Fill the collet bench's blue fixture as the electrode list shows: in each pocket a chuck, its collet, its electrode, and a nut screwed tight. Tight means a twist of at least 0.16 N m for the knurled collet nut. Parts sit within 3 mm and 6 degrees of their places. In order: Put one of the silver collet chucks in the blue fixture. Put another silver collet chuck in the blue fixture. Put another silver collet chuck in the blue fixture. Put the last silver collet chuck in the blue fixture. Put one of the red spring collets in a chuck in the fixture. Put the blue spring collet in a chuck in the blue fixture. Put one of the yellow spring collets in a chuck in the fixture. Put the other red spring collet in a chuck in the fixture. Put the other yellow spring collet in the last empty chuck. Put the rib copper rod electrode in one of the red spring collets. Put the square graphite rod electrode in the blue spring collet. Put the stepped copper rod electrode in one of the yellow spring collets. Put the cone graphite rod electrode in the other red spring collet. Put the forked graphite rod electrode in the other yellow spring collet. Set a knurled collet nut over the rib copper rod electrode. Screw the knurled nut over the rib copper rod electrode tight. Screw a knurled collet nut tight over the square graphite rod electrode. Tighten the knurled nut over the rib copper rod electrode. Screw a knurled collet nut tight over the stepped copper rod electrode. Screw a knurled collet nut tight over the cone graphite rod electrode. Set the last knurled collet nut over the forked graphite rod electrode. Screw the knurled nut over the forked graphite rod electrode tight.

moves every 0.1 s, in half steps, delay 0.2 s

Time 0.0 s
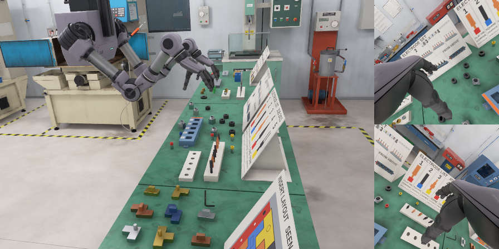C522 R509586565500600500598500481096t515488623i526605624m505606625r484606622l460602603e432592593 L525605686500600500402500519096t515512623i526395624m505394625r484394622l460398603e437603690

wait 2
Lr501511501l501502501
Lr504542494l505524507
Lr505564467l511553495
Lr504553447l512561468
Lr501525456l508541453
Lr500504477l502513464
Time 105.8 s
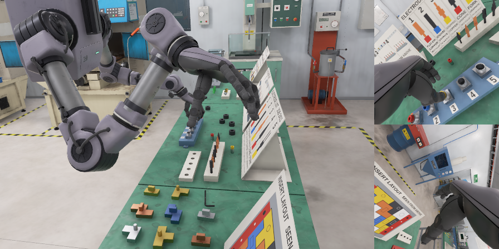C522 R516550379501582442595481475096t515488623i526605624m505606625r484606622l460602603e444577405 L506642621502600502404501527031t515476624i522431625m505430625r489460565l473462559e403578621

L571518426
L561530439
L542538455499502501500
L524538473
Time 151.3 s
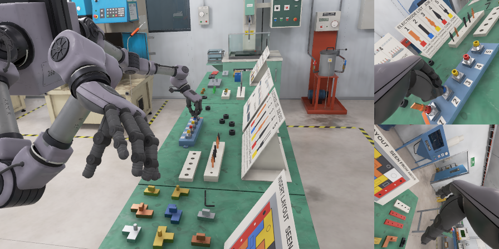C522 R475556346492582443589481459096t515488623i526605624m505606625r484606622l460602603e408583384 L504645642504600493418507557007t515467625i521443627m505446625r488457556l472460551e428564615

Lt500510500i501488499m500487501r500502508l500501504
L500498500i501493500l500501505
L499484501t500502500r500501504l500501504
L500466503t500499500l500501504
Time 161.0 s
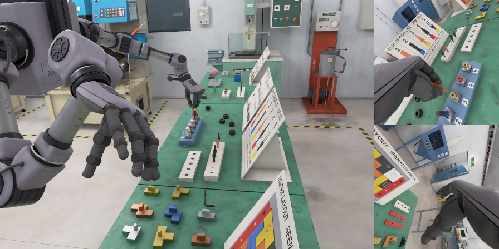C522 R475556346492582443589481459096t515488623i526605624m505606625r484606622l460602603e408583384 L502627627500600500430500572006t515466625i521444626m505446626r488457556l472460551e418541628

hold
L496510501500500494500
L492522503500500492500
L493530504501500493500
L499530501
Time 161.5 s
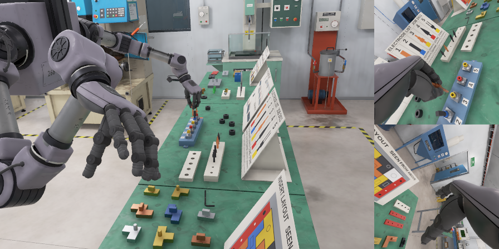C522 R475556346492582443589481459096t515488623i526605624m505606625r484606622l460602603e408583384 L501629627503600501430502572006t515466625i521444626m505446626r488457556l472460551e417541628

L500526500
L500520500
L500514500
L500510500
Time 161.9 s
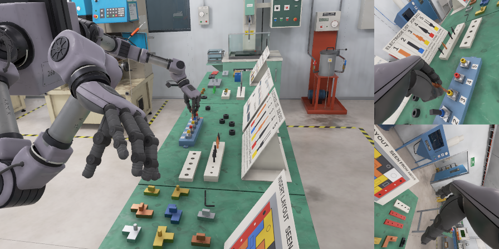C522 R475556346491582443589481459096t515488623i526605624m505606625r484606622l460602603e408583384 L501635627505600501430503572006t515466625i521444626m505446626r488457556l472460551e416549626

L500508500
L500508500
hold
hold
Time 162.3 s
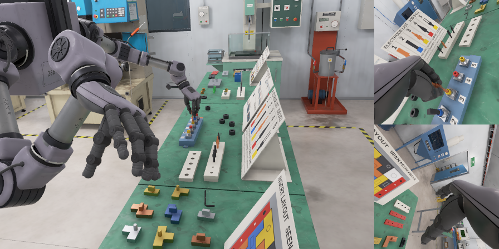C522 R475556346492582443589481459096t515488623i526605624m505606625r484606622l460602603e408583384 L501637627505600501430503572006t515466625i521444626m505446626r488457556l472460551e415552625

hold
hold
L500506500
L500514500
L500522500
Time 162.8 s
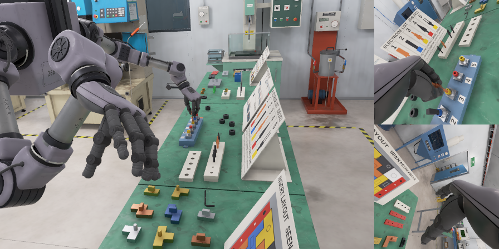C522 R475556346492582443589481459096t515488623i526605624m505606625r484606622l460602603e408583384 L501637627505600501430502572006t515466625i521444626m505446626r488457556l472460551e415553624

L500526500
L501524499
L500520500
L500514500
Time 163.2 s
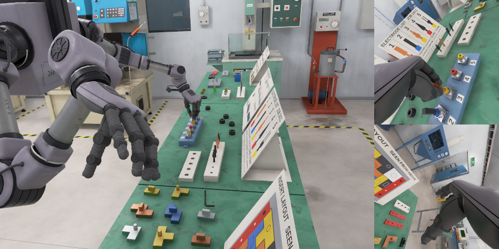C522 R475556346491582443589481459096t515488623i526605624m505606625r484606622l460602603e408583384 L501642627504600501430503572006t515466625i521444626m505446626r488457556l472460551e416559621

L500510500
hold
hold
L499502501t502486495i499510496m500503498
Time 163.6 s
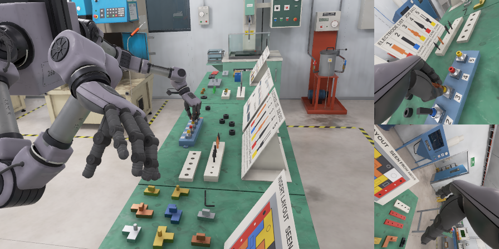C522 R475556346492582443589481459096t515488623i526605624m505606625r484606622l460602603e408583384 L501644627505600501430503572006t515466625i521444626m505446626r488457556l472460551e416561620

Lt502485495m500504498
Lt502488496i499508497m500503498
Lt501496499i500503499m500501500
L500500500500498500500t500501500i500500501m500500501
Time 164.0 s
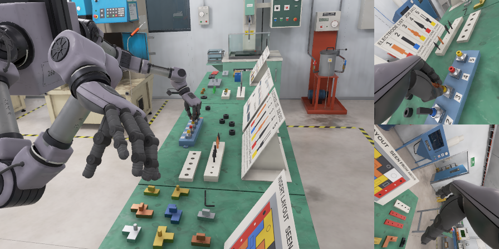C522 R475556346492582443589481459096t515488623i526605624m505606625r484606622l460602603e408583384 L501645627505600501430502572006t515466624i521444626m505446625r488457556l472460551e416561620

Lt500501500i500499500m500499500
Lt500501500m500499500
Lt500501500i500498499m500498499
Lt500503500i500497499m500496500
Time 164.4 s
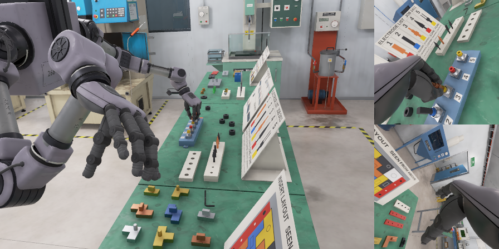C522 R475556346492582443589481459096t515488623i526605624m505606625r484606622l460602603e408583384 L501644627505600501430502571009t515468624i521443627m505445626r488457556l472460551e416561620

Lt500507500i501491500m500491500r500501503l500501502
Lt500509500i501490499m500489500r500502506l501502505
Lt500508500i501490500m500489500r500503507l501502506
Lt500504500i500495500r500502506l500502505
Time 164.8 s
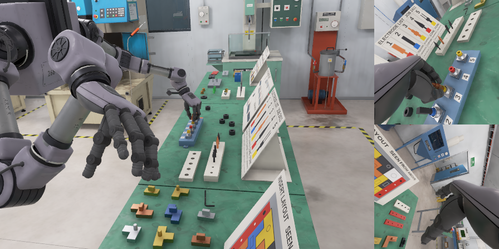C522 R475556346492582443589481459096t515488623i526605624m505606625r484606622l460602603e408583384 L501645627505600501430502571019t515472625i522437626m505439626r488458557l472461552e416561620

L500496500t501500500i500498500m500497500r500500505l500500504
L500484500t500498500
L500466500500498500500l500500502
L501446501499494501500r500500501
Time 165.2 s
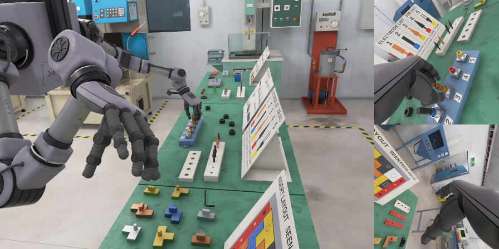C522 R475556346492582443589481459096t515488623i526605624m505606625r484606622l460602603e408583384 L501644627505600501430503571032t515477625i522430626m505431626r489460565l473462558e416559621

L513432493499492501500
L541432479499490501500
L565444463499488501500
L581460450499486501500
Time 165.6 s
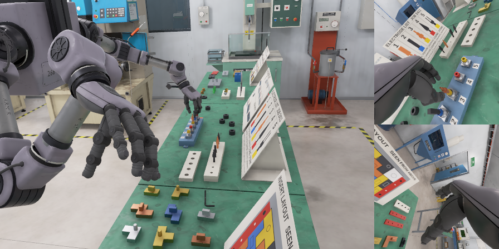C522 R475556346492582443589481459096t515488623i526605624m505606625r484606622l460602603e408583384 L503632626504600501427502568030t515476624i522430626m505431625r489460566l473463560e416546626

L585474443500486500500
L581488434500486500500
L571496421500486500500
L554506409500486500500
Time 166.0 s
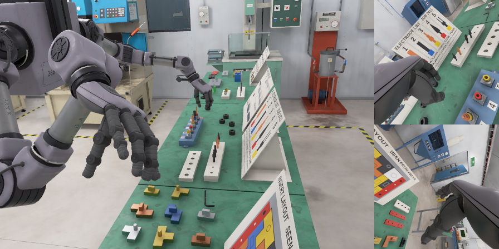C522 R475556346491582443589481459096t515488623i526605624m505606625r484606622l460602603e408583384 L520624616503600501420502560030t515476624i522430626m505431625r489460566l473463560e423563617

L537514404501486501500
L521524402501486501500
L513530402500486500500
L503538415500486500500
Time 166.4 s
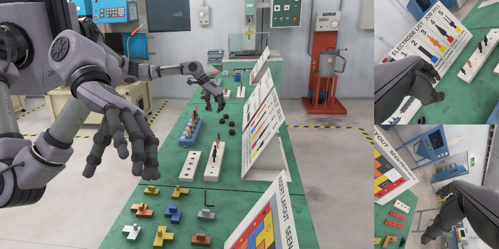C522 R475556346491582443589481459096t515488623i526605624m505606625r484606622l460602603e408583384 L530626596501600501414501551030t515476624i522430626m505431625r489460566l473463560e429579602

L499544431500486500500
L497546452499488501500
L497542472499488501500
L500532489500490500500
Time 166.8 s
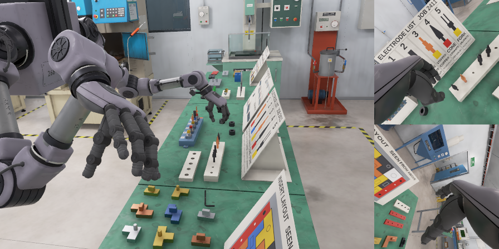C522 R475556345491582443589481459096t515488623i526605624m505606625r484606622l460602603e408583384 L531634579501600500409501542030t515476624i522430626m505431625r489460566l473463560e428590588

L499522496501492501500
L499510499
hold
L501500501
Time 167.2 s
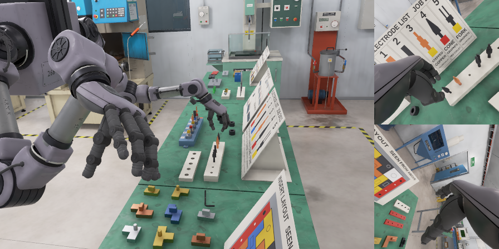C522 R475556346492582443589481459096t515488623i526605624m505606625r484606622l460602603e408583384 L530640576500600500407500536030t515476624i522430626m505431625r489460566l473463560e428593584

hold
hold
hold
L500510500
L500522500
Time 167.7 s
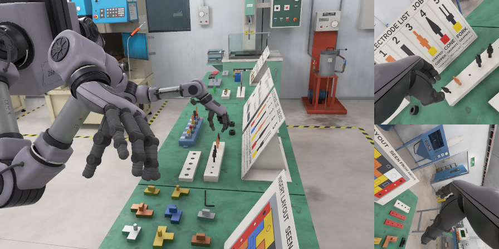C522 R475556346492582443589481459096t515488623i526605624m505606625r484606622l460602603e408583384 L531640576500600500407500536030t515476624i522430626m505431625r489460566l473463560e428593584

L501532499499500499500
L501538499t500498500i500503500m500502500
L501538499t500495500i499506500m500505500
L503530500t500495500m500505500
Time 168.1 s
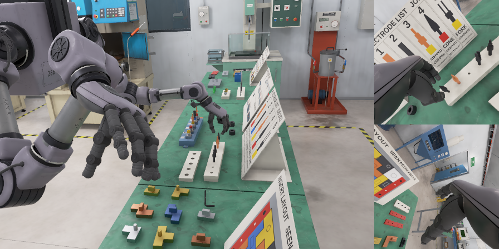C522 R475556346492582443589481459096t515488623i526605624m505606625r484606622l460602603e408583384 L531645576500600500407500536030t515476624i522430626m505431625r489460566l473463560e428594581

L501522501t500495500i499506500m500506500
L500514500t500495500i499506500m500506500
Lt500496500i499506500m500506500
Lt500495500i499506500m500506500
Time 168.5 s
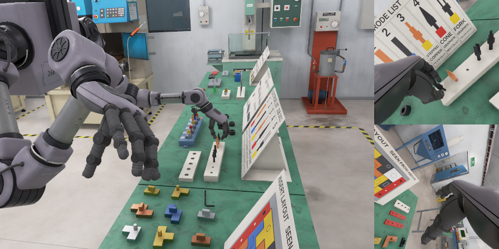C522 R475556346492582443589481459096t515488623i526605624m505606625r484606622l460602603e408583384 L531651576500600500407500536018t515470624i522437626m505437626r489460566l473463560e429595579

Lt500495500i499506500m500506500
Lt500499500i500502500m500506500
Li500501499m500506500
Lt501494498i500505498m500502499
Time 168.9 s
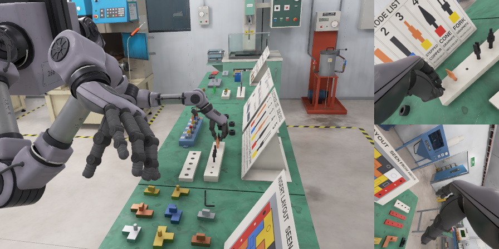C522 R475556346492582443589481459096t515488623i526605624m505606625r484606622l460602603e408583384 L531652576500600500407501536008t514467625i521442627m505444626r489460566l473463560e429595579

Lt501487497i499508498m500502498r500500498l500500498
Lt501486496i499508498r500500497
Lm500503498l500500497
Li499509497m500504498r500500497
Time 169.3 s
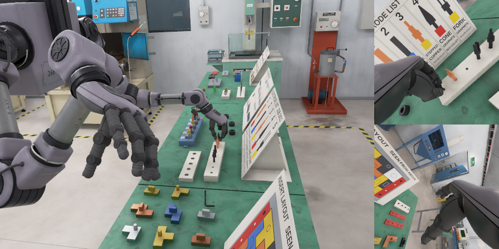C522 R475556346492582443589481459096t515488623i526605624m505606625r484606622l460602603e408583384 L531652576500600500407500536006t514466625i521443626m505446625r489460565l473463559e429595579

Lt502489497r500500497l500500498
Ll500500498
L500498500r500500497l500500498
L500486500
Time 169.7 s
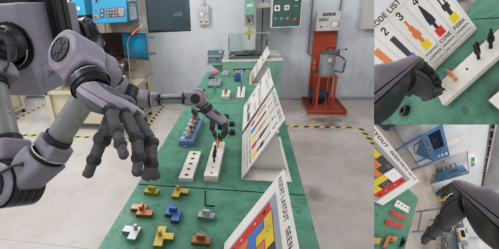C522 R475556346492582443589481459096t515488623i526605624m505606625r484606622l460602603e408583384 L531652576500600500407500536005t514465625i521443626m505446625r489460561l473463556e429595579

L499470501t503489497r500499497l500499498
L499448504500506500500
L493430510500514500500
L476420530500520500500t502488496i499510496r500499498l500499498
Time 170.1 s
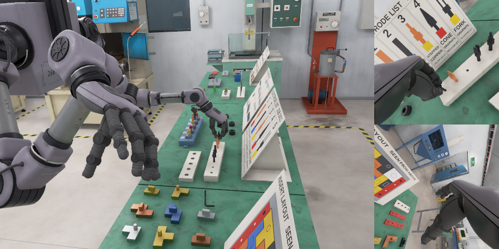C522 R475556346492582443589481459096t515488623i526605624m505606625r484606622l460602603e408583384 L531647576501600500407501536005t514465625i521443626m505447625r488459558l473462554e428594582

L456426547499524501500t502486495
L442438564499526501500t502485495i499511496m500504498r500499499
L435454571499528501500t503484495r500499499l500499499
L429468576499528501500
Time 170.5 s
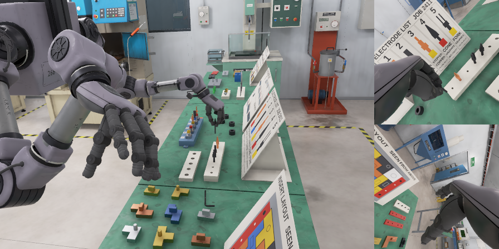C522 R475556346492582443589481460096t515488623i526605624m505606625r484606622l460602603e408583384 L525631584501600500413501550005t514465624i521443626m505447625r488458556l473461552e422582603

L428478578499528501500i499512496
L432488574499528501500
L439494566499526501500
L449500557499526501500
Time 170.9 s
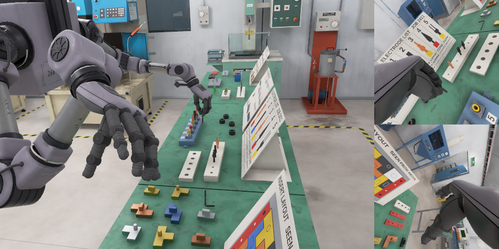C522 R475556346492582443589481460096t515488623i526605624m505606625r484606622l460602603e408583384 L510625600501600501426500567005t514465624i521443626m505447625r488457555l472460551e415550625

L462504544499526501500
L476508527499520501500
L486508517500514500500
L492506508500508500500
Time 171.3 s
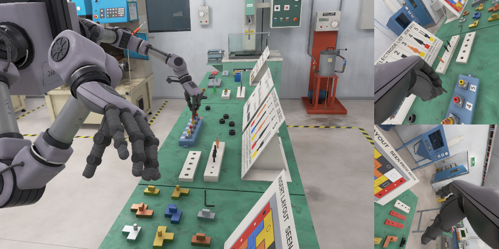C522 R475556346492582443589481459096t515488623i526605624m505606625r484606622l460602603e408583384 L500626610500600500440500580005t514465624i521443626m505447625r488457555l472460551e418536629

L496504504499504501500
hold
hold
Lt502487496i499511496m500503499
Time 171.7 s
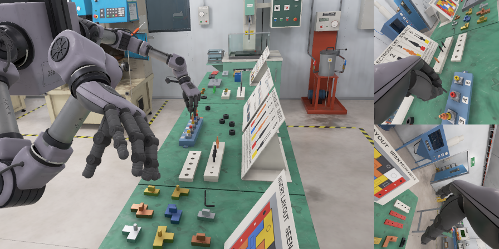C522 R475556346492582443589481459096t515488623i526605624m505606625r484606622l460602603e408583384 L498627612500600499444501583005t514465624i521443626m505447625r488457555l472460551e418538628

Lt502489497i499510497m500502499
hold
hold
L499510504496500501500i499510496
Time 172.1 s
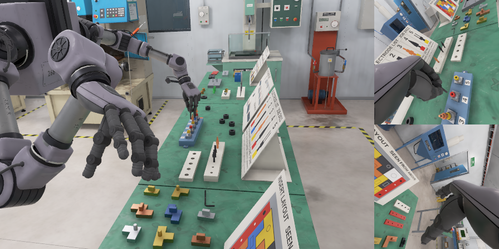C522 R475556346492582443589481459096t515488623i526605624m505606625r484606622l460602603e408583384 L498627612500600499444500583005t514465625i521443627m505447625r488457555l472460551e418538628

L494520506492500503500
L496530501493500501500
L499532499
L500528497
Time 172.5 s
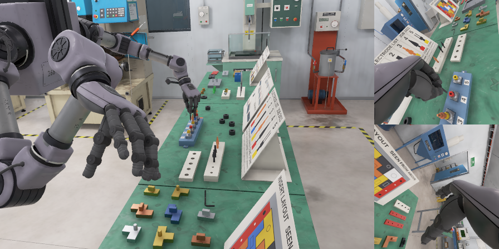C522 R475556346492582443589481459096t515488623i526605624m505606625r484606622l460602603e408583384 L498630612499600496444503583005t514465625i521444626m505447625r488457555l472460551e416547626

L500520500
L500514503
L501510501
L500508500
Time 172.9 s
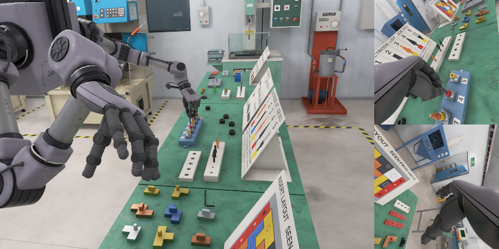C522 R475556346492582443589481459096t515488623i526605624m505606625r484606622l460602603e408583384 L498635612499600495444503583005t514465625i521444626m505447625r488457555l472460551e415553624

L500506500
L500504500
L500502500
hold
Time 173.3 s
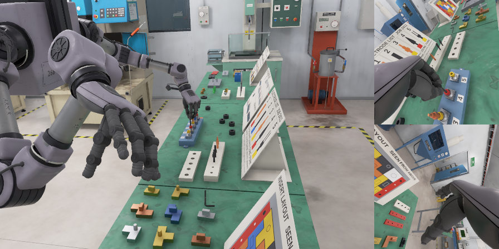C522 R475556346492582443589481459096t515488623i526605624m505606625r484606622l460602603e408583384 L498637612499600495444503583005t514465625i521444626m505447625r488457555l472460551e415555623

hold
L500508500
L500516500
L500522500
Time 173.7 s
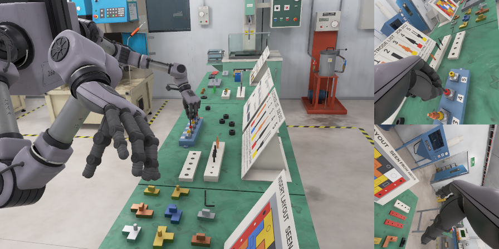C522 R475556346492582443589481459096t515488623i526605624m505606625r484606622l460602603e408583384 L498638612499600495444503583005t514465625i521444626m505447625r488457555l472460551e415556623

L500524500
L500524500
L500520500
L500514500
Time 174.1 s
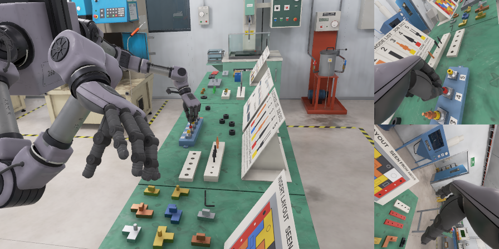C522 R475556346492582443589481459096t515488623i526605624m505606625r484606622l460602603e408583384 L498642612499600495444503583005t514465625i521444626m505447625r488457555l472460551e416562620

L500510500t503488496m500501499
hold
hold
Lt503487496i499511496m500502499
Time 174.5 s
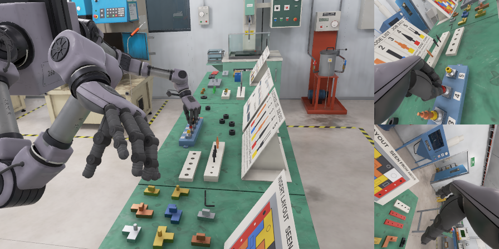C522 R475556346492582443589481459096t515488623i526605624m505606625r484606622l460602603e408583384 L498645612499600495444503583005t514465625i521443626m505446625r488457555l472460551e416564618

Lt503486496
Lt502489497i499509497
Lt501496499i500503499m500501500
L500500500500498500500t500501500i500499500m500499500
hold
Lt500501500i500499500m500499500
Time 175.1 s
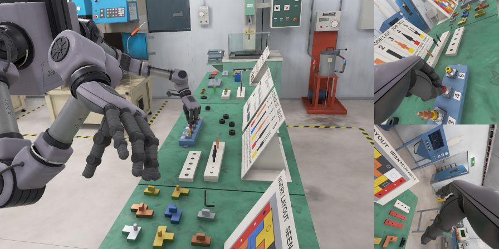C522 R475556346492582443589481459096t515488623i526605624m505606625r484606622l460602603e408583384 L498644612499600495444503582007t514466625i521442626m505446625r488457555l472460551e416564619

Lt500501500m500498500
Lt500503500i500497500m500496500
Lt501507499i501491499m500491500r500501503l500501502
Lt501509500i501490499m500489501r500501505l500501504
Lt501508500i501491499m500490501r500501506l500501505
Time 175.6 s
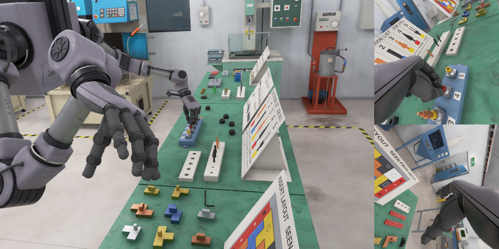C522 R475556346492582443589481459096t515488623i526605624m505606625r484606622l460602603e408583384 L498645612499600495443503582015t514469625i522439626m505441625r488457556l472460551e416564619

Lt500504500r500501505l500501505
L500494500t500501500i500499500m500497500r500501505l500501504
L500480500r500501504l500501503
L500458500500498500500r500501503
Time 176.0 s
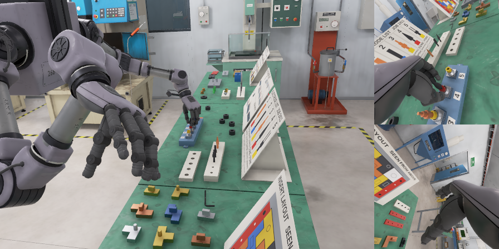C522 R475556346492582443589481459096t515488623i526605624m505606625r484606622l460602603e408583384 L498644612499600495443503582031t515476624i523430625m505431626r489459563l473462557e416563619

L500436500500494500500l500500501
L507422487500490500500l500500501
L516418462500486500500
L524428434500482500500
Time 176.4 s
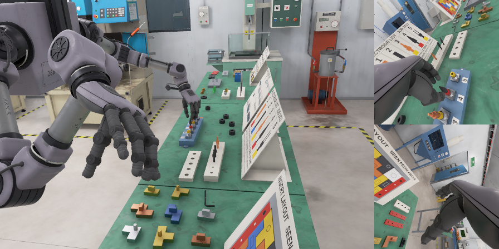C522 R475556346492582443589481459096t515488623i526605624m505606625r484606622l460602603e408583384 L498632612499600496440503580031t515476624i522431626m505431626r489460566l473462559e415547626

L531446415501482501500
L531464409499484501500
L530478411499486499500
L531488418501486499500
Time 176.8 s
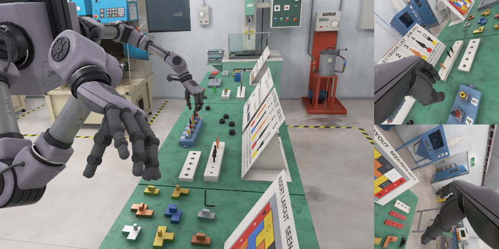C522 R475556346492582443589481459096t515488623i526605624m505606625r484606622l460602603e408583384 L504619595499600496430502572031t515476624i522431626m505431626r489460566l473462560e420531629

L537494415501484499500
L541500405501482499500
L541510400501482499500
L541520397503482500500
